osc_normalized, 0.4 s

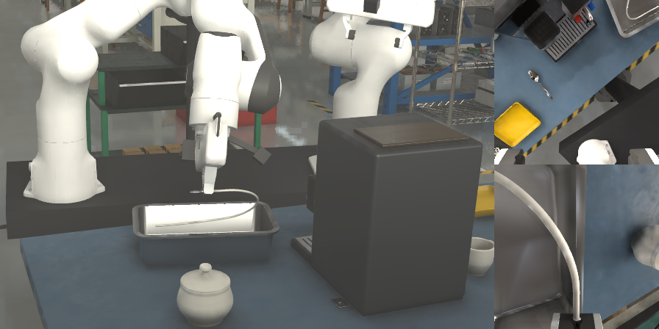R 562 -129 140, 37 -15 -91, 91 -11 39, 5. L 475 212 391, 2 -12 -99, -57 -82 9, 80. Camera 1919 -439 652, -91 26 -32, 26 96 3

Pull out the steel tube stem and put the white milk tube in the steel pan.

[-0.032, 0.006, -0.351, 0.157, 0.371, -0.069, 1.00, 0.000, 0.001, 0.000, 0.000, 0.000, 0.000, -1.00]
